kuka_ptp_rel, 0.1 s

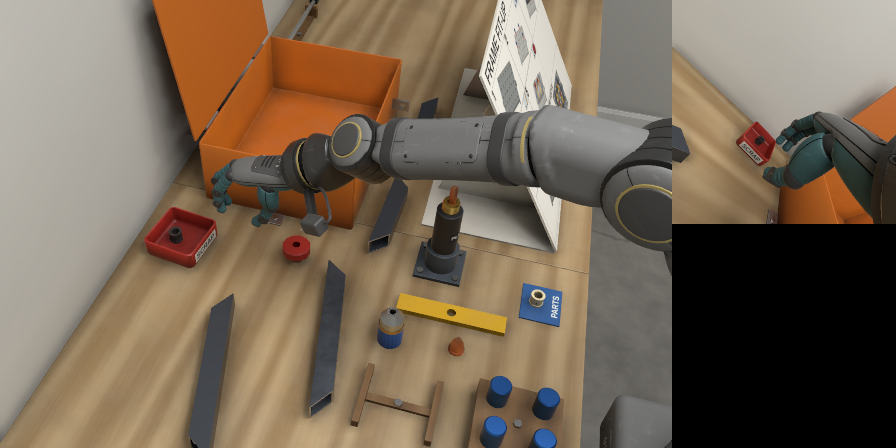R joints 20 38 0 79 49 14 -57, 668 -170 956, 30 -6 -95, 95 -10 30, 34, tips 13 16 104, 20 63 105, 6 63 105. Torso joints 507. Base. Camera 388 436 1608, 17 -68 -71, -96 -27 3

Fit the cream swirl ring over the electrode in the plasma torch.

PTP_REL {A1 4.74, A2 -3.88, A3 4.01, A4 5.63, A5 2.41, A6 0.32, A7 -4.69}
GRIP(33.8)
